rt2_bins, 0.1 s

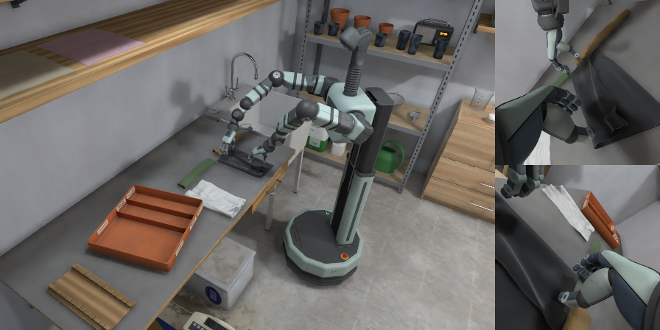R 633 -85 914, 1 0 -100, 64 77 1, 44, tips 13 11 105, 18 67 105, 3 67 105, -11 68 102. L 489 41 930, -1 0 -100, -90 44 1, 45, tips 13 -11 105, 17 -68 105, 3 -68 105, -11 -68 102. Base. Camera 740 1450 2039, -11 -78 -62, -99 11 3

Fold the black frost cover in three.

0 129 129 127 128 128 128 116 128 128 128 128 128 128 128 128 128 128 128 128 129 129 128 128 129 114 114 128 128 128 128 128 128 128 128 128 128 128 128 128 128 128
